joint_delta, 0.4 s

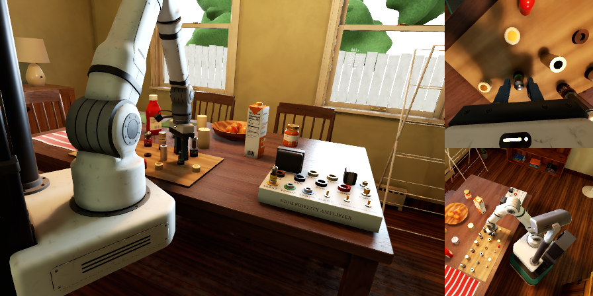R joints -35 29 125 1 26 40, 406 246 52, 0 1 -100, 10 100 1, 36. Torso joints 437. Base. Camera -117 -536 400, 65 69 -32, 74 -67 6

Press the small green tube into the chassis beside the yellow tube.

R501504501500495499464 B500500500
